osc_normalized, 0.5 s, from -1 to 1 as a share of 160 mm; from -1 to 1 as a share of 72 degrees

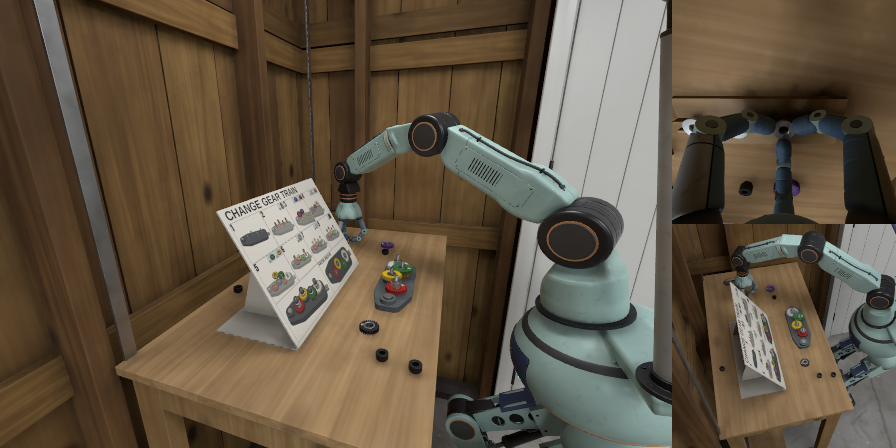R 539 -303 15, 0 0 -100, -37 -93 0, 21, tips 0 -19 132, 16 9 132, -15 9 132. Base. Camera 215 718 404, 33 -90 -29, -94 -34 -2

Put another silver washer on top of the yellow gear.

[-0.010, 0.009, 0.083, 0.000, 0.000, 0.000, 0.92, 0.000, 0.000, 0.000, 0.000, 0.000, 0.000, 0.000, 0.000, 0.000, 0.000, 0.000, 0.000]
